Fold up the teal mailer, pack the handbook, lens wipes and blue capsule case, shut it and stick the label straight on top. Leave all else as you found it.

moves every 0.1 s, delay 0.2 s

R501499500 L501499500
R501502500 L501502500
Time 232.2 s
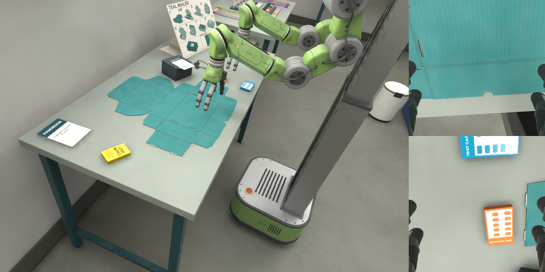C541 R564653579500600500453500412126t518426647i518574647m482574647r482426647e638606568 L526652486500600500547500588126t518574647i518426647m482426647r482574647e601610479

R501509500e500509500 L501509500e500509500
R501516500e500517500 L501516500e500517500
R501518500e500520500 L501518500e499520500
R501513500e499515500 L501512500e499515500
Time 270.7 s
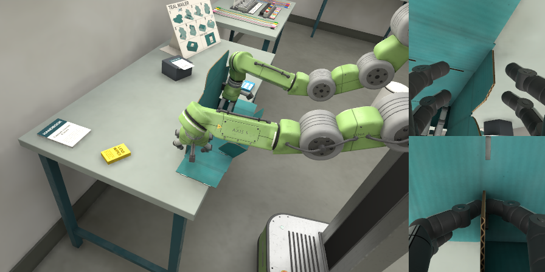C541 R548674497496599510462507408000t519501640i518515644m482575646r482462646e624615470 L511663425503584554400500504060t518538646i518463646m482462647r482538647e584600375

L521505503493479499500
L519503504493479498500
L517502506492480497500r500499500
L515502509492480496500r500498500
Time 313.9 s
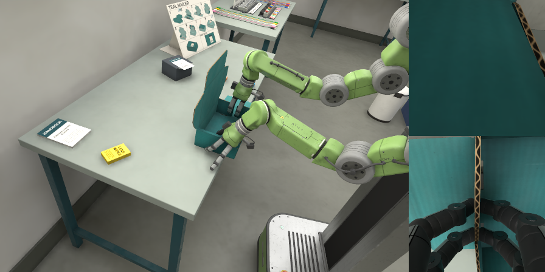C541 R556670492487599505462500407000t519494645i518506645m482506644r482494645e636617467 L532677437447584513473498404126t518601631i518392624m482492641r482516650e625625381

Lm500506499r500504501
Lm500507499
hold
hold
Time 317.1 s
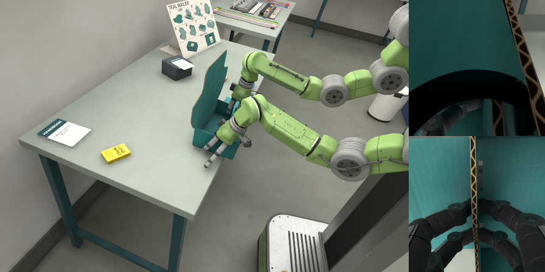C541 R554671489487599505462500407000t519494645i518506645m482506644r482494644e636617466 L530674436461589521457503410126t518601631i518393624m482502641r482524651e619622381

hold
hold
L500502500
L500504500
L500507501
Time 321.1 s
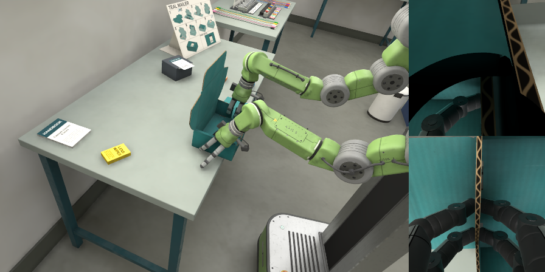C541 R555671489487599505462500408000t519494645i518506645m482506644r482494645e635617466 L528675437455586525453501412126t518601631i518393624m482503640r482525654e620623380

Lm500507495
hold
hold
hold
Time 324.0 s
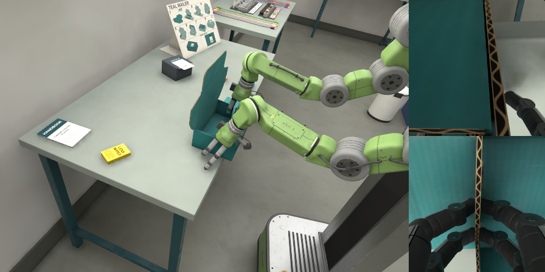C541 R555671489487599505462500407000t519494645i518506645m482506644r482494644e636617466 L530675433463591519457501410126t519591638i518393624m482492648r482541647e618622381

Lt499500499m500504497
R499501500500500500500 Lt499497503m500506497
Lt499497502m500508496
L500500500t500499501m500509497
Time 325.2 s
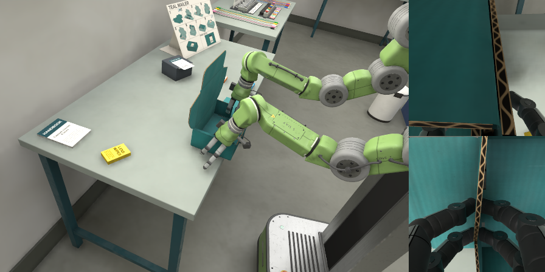C541 R554670489487599505462500407000t519494645i518506646m482506644r482494645e636617466 L529673434461590520457501410126t518599631i518393624m482494648r482541647e619622380

Lm500500497
Lm500506497
Lm500512497
L502499499m500509499
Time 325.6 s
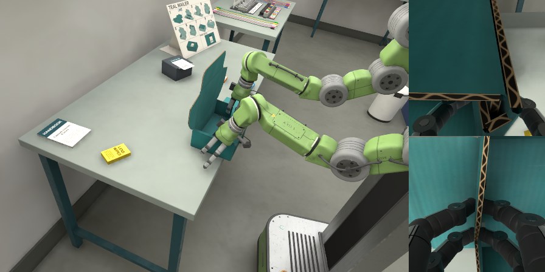C541 R554670490487599505462500407000t519494645i518506646m482506644r482494645e636617466 L529673434461590520457501409126t518599631i518393624m482488646r482541647e619622380

L503498498m500508500
Lm500508500
hold
hold
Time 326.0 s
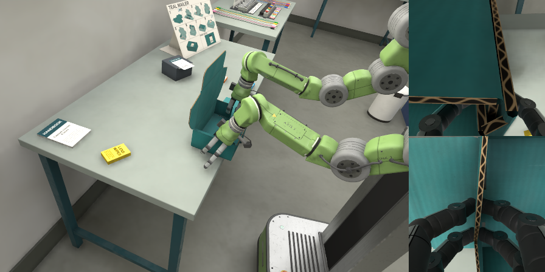C541 R554670490487599505462500407000t519494645i518506646m482506644r482494645e636617466 L530672434461590520457501410126t518599631i518393624m482493647r482541647e620622380

Lm500504497
Lm500497498
Lm500492499
R502502499 Lm500492499
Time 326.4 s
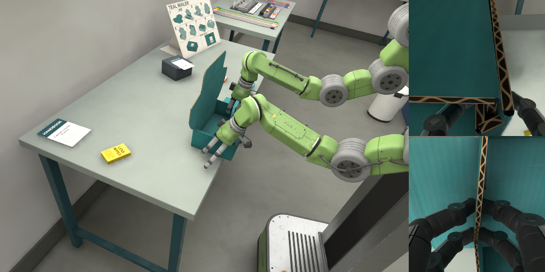C541 R554670490487599505462500407000t519494645i518506646m482506644r482494645e636617466 L530673434461590520457501410126t518599631i518393624m482496647r482541647e620622380

R501503497t499527482m500462472r500538472 L498500500501502501500m500495499
R500504495 L495501501501503501500m500502498
R500506496 L493502502501503502500m500510498
R501507498 L494502502501502502500m500508501
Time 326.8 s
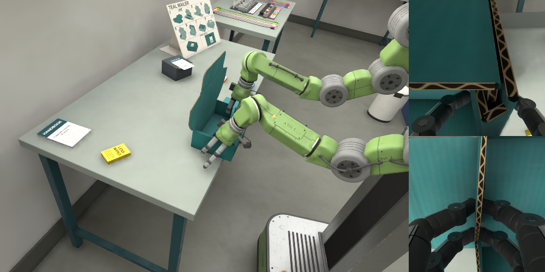C541 R554670489487599505462500407000t519494645i518506645m482506644r482494645e636617466 L529673434461589521456502410126t518599631i518393624m482486647r482541647e620622380

R502507499 L496501500m500508501
Lm500508500
Lm500510498
L500500500m500509497
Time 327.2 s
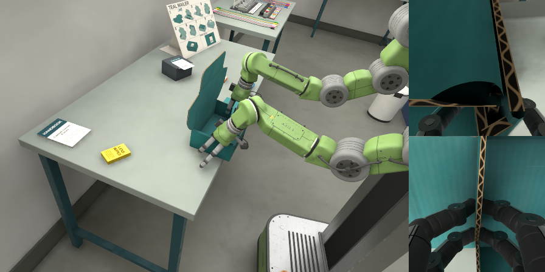C541 R553670488486599506462500408000t519494645i518506645m482506644r482494645e636617466 L527673434459589523454502411126t518599631i518393624m482492648r482541647e618622380

Lm500507496
Lm500498498r500486500
R502507499 Lm500496499
Lm500496500r500483497
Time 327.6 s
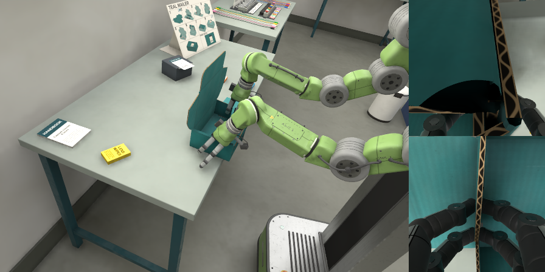C541 R553670488486599506462500408000t519494645i518506645m482506644r482494645e636617466 L527673435460589523454502411126t518599631i518393624m482498646r482541647e618622380

Lm500509494r500483496
Lm500514493r500483495
Lr500484494
Lr500484494
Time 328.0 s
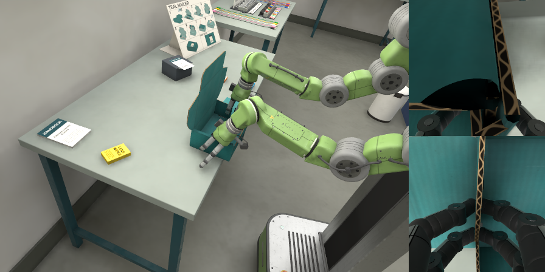C541 R553670488486599506462500408000t519494645i518506645m482506644r482494645e636617466 L527673434459589523454501411126t518599631i518393624m482495645r482521645e618622380

Lr500484494
Lr500484494
Lm500509496
hold
Lr500485494
hold
L501502501501501501500
L501505501502502504500
L501508501503503507500
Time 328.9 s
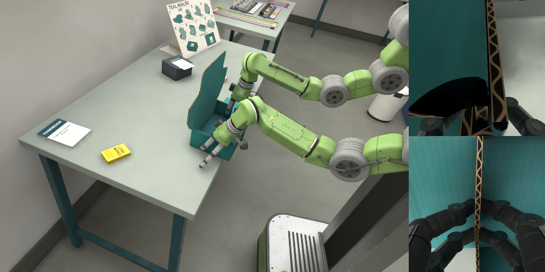C541 R553670488486599506462500408000t519494645i518506645m482506644r482494645e636617466 L527673434459589523454502411126t518599631i518393624m482498644r482518644e618622380

L501509501503502507500
L501511501502501504500
L501514501501500502500
L501516501501500502500
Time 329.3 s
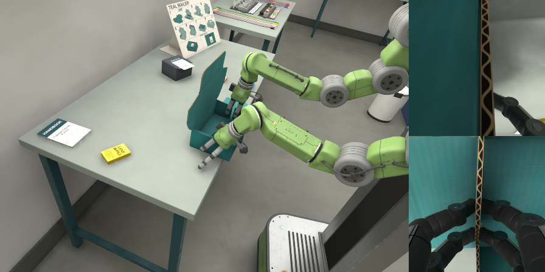C541 R553670488486599506462500408000t518494645i518506645m482506644r482494645e636617466 L527674434453584527452501412126t518599631i518393624m482498644r482518643e622624378

L500518502501500503500
L500520502502500504500
L500520502
L499521502502500505500
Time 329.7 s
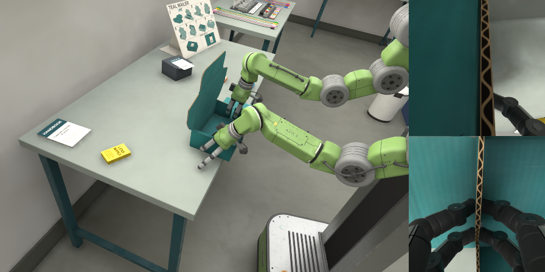C541 R553670488486599506462500408000t518494645i518506645m482506644r482494645e636617466 L526674434453584527452501412126t518599631i518393624m482498644r482518643e621624378

L499522502
hold
hold
hold
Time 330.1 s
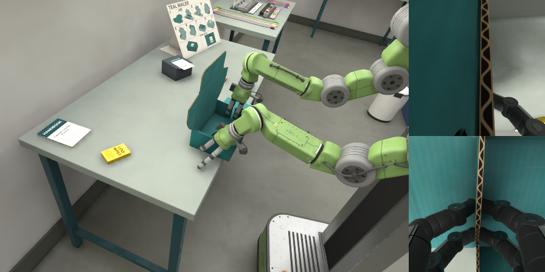C541 R554670488486599506462500408000t518494645i518506645m482506644r482494645e636617466 L526674434453584528451502413126t518599631i518393624m482497644r482518643e621624378

L500523502
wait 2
L499523502
L499524502
L499524502502500506500
L499525502
L499526502503499506500
L499526502
hold
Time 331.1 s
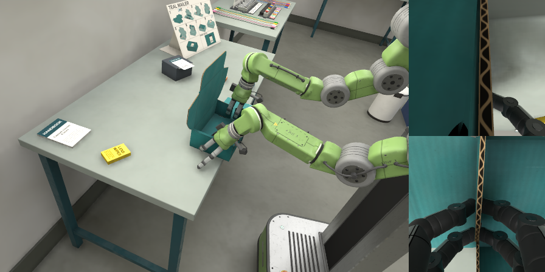C541 R554670488486599506462500408000t518494645i518506646m482506644r482494645e636617466 L526674435453583528451501413126t518599631i518393624m482497644r482517643e621624378

L500527501500500506500
hold
hold
hold
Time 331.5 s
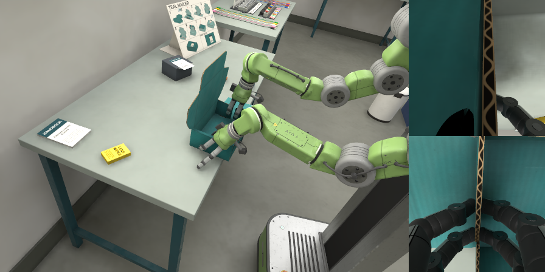C541 R554670488486599506462500408000t518494645i518506645m482506644r482494645e636617466 L526674435452583529451503413126t518599631i518393624m482497644r482517643e621624378

L501523499500499503500
L503518497499500500500
L503514497498499498500
L503511497499499497500
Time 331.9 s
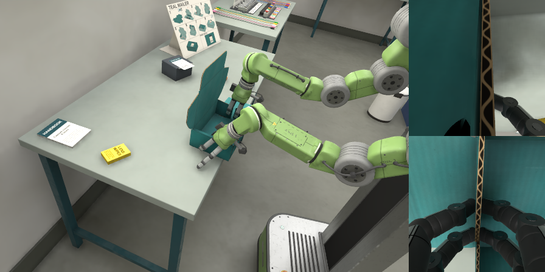C541 R554670488486599506462500408000t518494645i518506645m482506644r482494645e636617466 L526674435454584528451502413126t518599631i518393624m482497644r482517643e620624378

R499507500501500502500 L503509498t500501500
R500506500502500504500 L503509498500500500500
R501506499503500505500 Lt500502499
R501505499503500505500
